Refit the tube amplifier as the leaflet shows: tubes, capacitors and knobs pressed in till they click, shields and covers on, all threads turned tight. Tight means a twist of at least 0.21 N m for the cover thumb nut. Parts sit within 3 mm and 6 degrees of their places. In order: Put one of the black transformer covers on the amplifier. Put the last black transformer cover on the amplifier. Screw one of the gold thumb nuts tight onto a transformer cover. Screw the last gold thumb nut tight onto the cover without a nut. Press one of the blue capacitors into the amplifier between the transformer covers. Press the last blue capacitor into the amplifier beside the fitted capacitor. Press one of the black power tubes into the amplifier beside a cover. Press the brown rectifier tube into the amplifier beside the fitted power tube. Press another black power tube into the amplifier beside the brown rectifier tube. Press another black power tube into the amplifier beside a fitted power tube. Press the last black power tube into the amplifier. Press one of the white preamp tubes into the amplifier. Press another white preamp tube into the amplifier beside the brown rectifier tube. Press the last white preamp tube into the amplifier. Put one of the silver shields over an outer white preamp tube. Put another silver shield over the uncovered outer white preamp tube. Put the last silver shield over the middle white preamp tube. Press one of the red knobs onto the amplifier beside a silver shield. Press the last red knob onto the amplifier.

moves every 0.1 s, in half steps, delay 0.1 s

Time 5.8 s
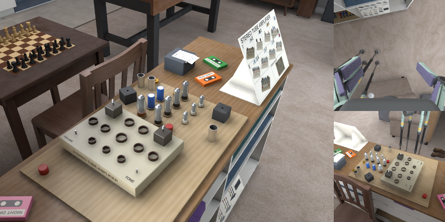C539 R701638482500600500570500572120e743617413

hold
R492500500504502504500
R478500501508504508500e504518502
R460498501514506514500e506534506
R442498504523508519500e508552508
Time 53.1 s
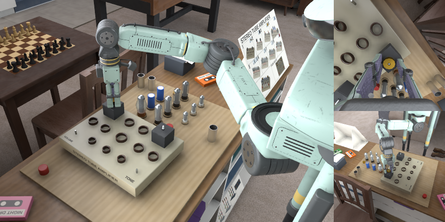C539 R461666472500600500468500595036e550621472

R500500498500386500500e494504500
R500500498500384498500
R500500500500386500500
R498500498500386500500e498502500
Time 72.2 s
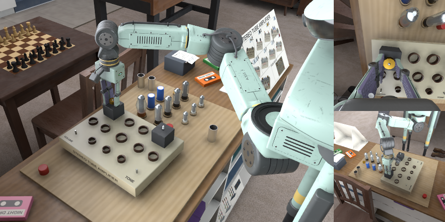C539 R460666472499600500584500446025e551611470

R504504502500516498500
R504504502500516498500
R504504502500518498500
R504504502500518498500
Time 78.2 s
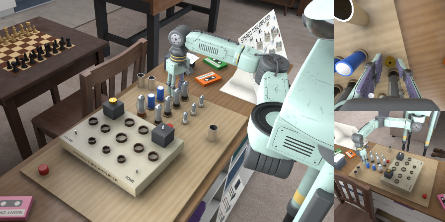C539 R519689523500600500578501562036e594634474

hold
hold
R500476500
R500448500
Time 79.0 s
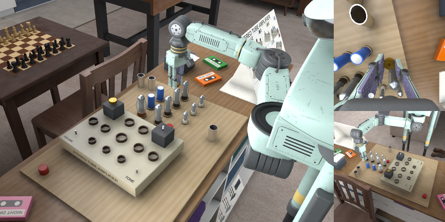C539 R519677523500600500577500564025e594627473

R492424436500424498500e512466490
R490446426500412498500e516454486
R490470422498408500500e520464485
R490480422498406500500e516486492
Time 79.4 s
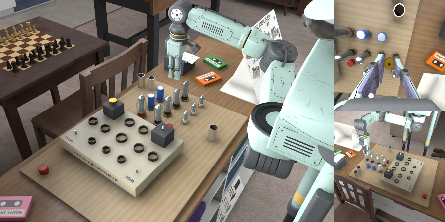C539 R517661511500600501538499592025e596619471

R490486420498404500500e514502496
R490488420498406500500e514482490
R490490420498406500500e512480490
R490490420500406500500e506494496
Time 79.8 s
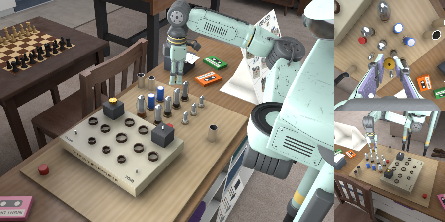C539 R515657495500600500473500596025e600616469

R490490420500404500500e502508502
R490490420498404500500e502488496
R490488422498406498500e498484496
R490488420498406498500e492496502
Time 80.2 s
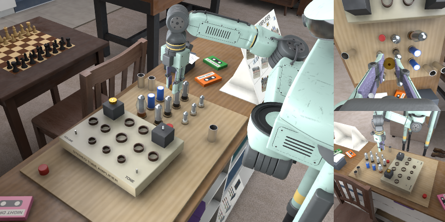C539 R513655479500600501419499559025e601614468

R490488420498406500500e488502504
R490490422498408500500e490488500
R490488422500408500500e484490502
R488488422500408500500e476500509
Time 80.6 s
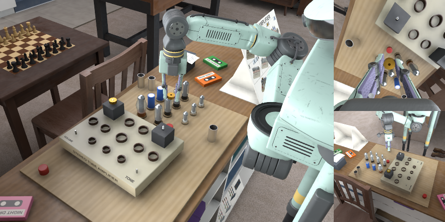C539 R511653462500600500400500495025e599612468

R488490422498406500500e476490505
R490492424498406500500e472496507
R492508424498410500500e466514513
R492526432498420500500e468518513
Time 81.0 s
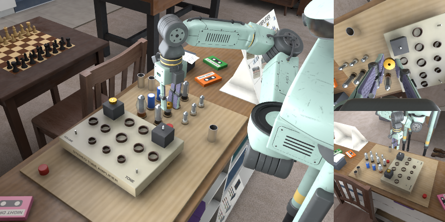C539 R509650447500600500424500435025e594610469

R493540458500450500500e488498502
R497542482500478500500e502498500
R500528496e504502500
hold
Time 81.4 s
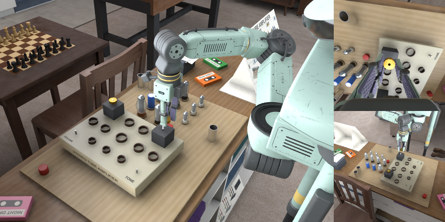C539 R508656437500600501454500411025e590612470

R500500500500500500500
hold
R498500502
R490500508
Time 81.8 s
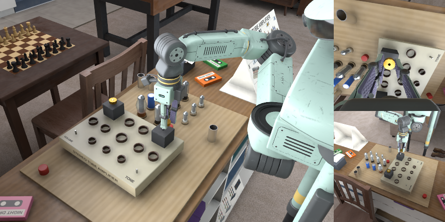C539 R508659437500600500455500411025e591612470

R484502512
R488506510
R496512504
R500514500
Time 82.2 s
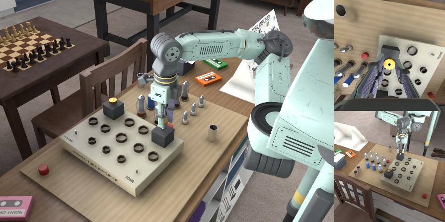C539 R506660439500600500455500411025e589613471

R500516500
R500512500
hold
hold
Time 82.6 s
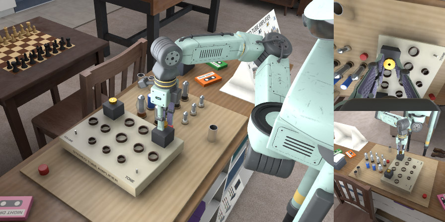C539 R506662439500600500455500411025e589615471

hold
R500506500
R500512500e502500500
R500512500
R500508500500502500500
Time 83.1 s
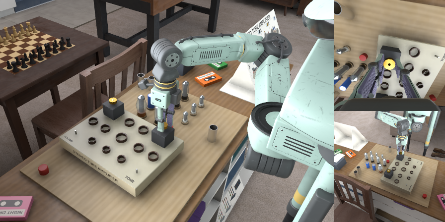C539 R506664439500600500455500411025e589615472

R500504500500516500500
R500502500498536500500
R500502500498568500500e510468488
R500502500500598500500
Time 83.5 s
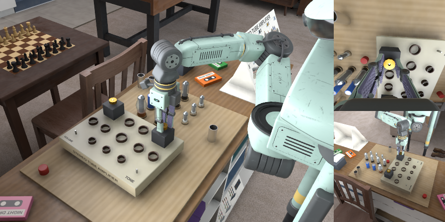C539 R506665439500600500440500420025e589614471

R500502502500614500500e512474490
R500502502500620500500e504488494
R500502502500618500500e504502500
R502502502500616500500e502508502
